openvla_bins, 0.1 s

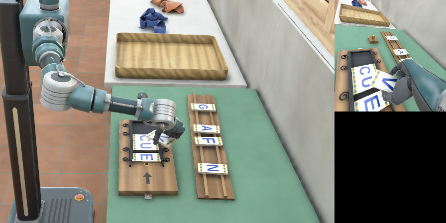R -18 92 1685, -32 69 65, 63 -36 69, 29, tips 15 16 124, 16 76 125, 6 45 62, -10 43 56, -22 41 51. Base. Camera 1029, 6 -86 -51

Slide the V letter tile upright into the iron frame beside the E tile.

122 135 114 129 108 118 36 128 128 128 128 128 128 128 128 128 128 128 128 128 128 128 128 128 128
